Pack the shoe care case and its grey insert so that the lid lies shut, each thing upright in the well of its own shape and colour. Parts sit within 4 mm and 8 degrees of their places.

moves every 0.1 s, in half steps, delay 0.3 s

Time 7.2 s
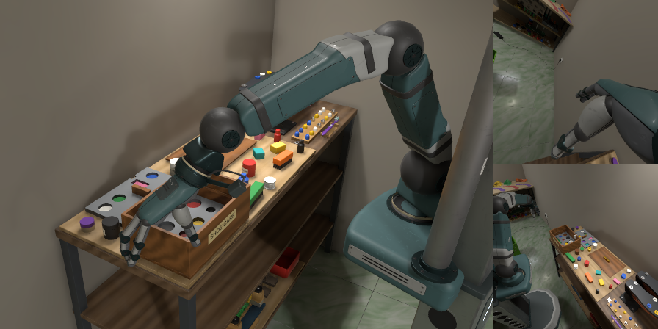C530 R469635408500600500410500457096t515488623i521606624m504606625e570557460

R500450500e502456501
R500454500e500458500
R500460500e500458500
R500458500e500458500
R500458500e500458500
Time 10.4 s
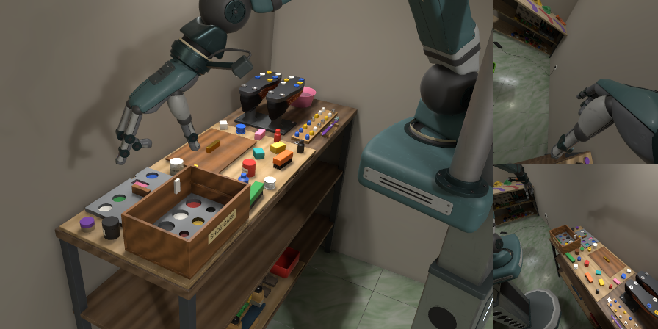C530 R469587408500600500410500457076t515488623i517605624m505552599e570507460

R500500503t500502501i499498501
R502500517500502500500t500511501i499489501
R507500538500504500500t500511501i499489501
R512498567502508501500t500513501i500486501
R516500595502512501500i500488500
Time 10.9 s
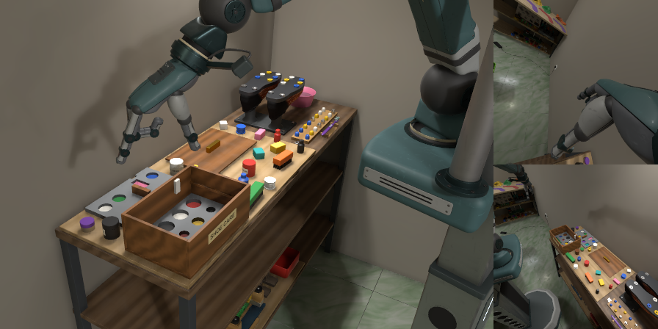C530 R469587408500600500410500457070t515489623i515604624m506543575e570507460

R518504616502516501500t500505499i500488500
R518508626502518501500t500503498i500496500
R518510629504520501500t500507499i500496500
R520514630504520501500t500501500i500497500
R520518630504520501500t500511500i501484498m500500498
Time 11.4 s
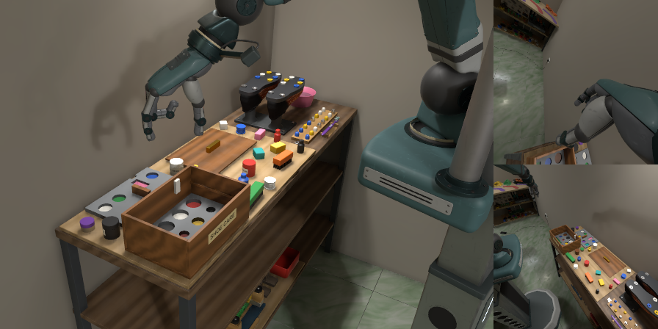C530 R473587430499600501406499467045t515504625i515583625m506543575e576503467

R518522629504522501500t500504500i500499500m501500500
R518528629504522501500i500503500
R518532629504522501500t500501500m500500501
R518538629504524501500
R518544626504524501500
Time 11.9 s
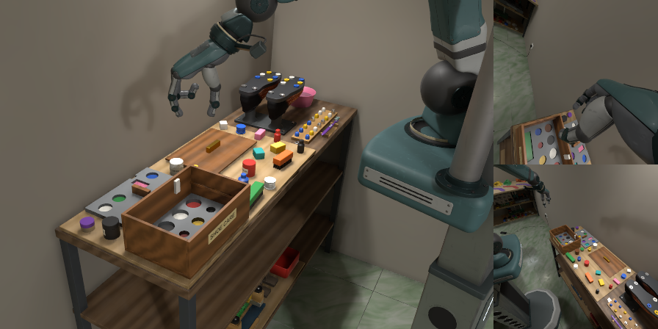C530 R478592462498600504401499484032t515513625i515575625m506543574e584499475

R517552623504522501500
R517558620504522501500
R516566615503522500500
R517576610503520500500
R515584604503518500500
